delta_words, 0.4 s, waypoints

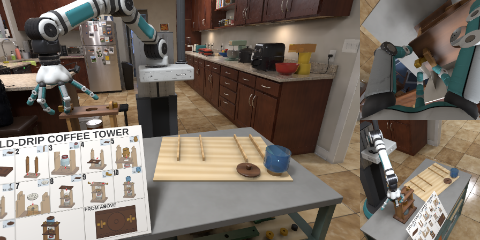R -426 223 703, 0 100 3, 22 3 -97, 62, tips 0 -39 146, 113 -37 129, 23 32 146, -23 31 147, -112 -37 129. Base. Camera 502, -1 37 93, 100 2 0

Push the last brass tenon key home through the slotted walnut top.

R right 1 up 24 ccw 6 open 1t500500500i499501501m500500500r500500500l500500500 B500500500
